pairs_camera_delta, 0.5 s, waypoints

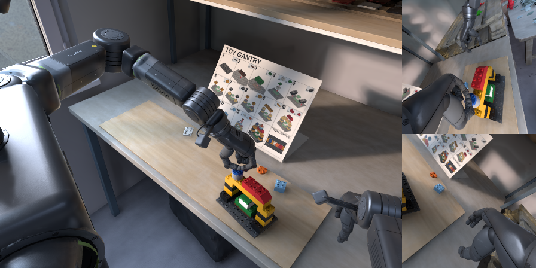R 346 226 697, 0 78 63, 38 -58 72, 54, tips 14 12 124, 23 80 125, 6 81 125, -10 40 66, -21 39 59. L 103 101 785, 1 77 63, -99 -9 13, 0, tips 18 -39 102, 20 -51 104, 6 -43 71, -9 -40 63, -21 -39 57. Base. Camera 705, 0 -78 -63

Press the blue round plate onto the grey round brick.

R: position x=+0 y=+1 z=+1 rotation rx=-0.1 ry=+0.0 rz=+0.0 grip=-1 thumb thumb_x=+0 thumb_y=+0 thumb_z=+0 index index_x=+0 index_y=+0 index_z=+0 middle middle_x=+0 middle_y=+0 middle_z=+0 ring ring_x=+0 ring_y=+0 ring_z=+0 little little_x=+0 little_y=+0 little_z=+0 | L: position x=+0 y=+0 z=+1 rotation rx=+0.1 ry=-0.2 rz=+0.2 thumb thumb_x=+0 thumb_y=+1 thumb_z=+2 index index_x=-1 index_y=-2 index_z=+3 middle middle_x=+0 middle_y=+0 middle_z=-5 ring ring_x=+0 ring_y=+0 ring_z=-5 little little_x=+0 little_y=+0 little_z=-4 | base forward=+0 left=+0 turn_left=+0.0
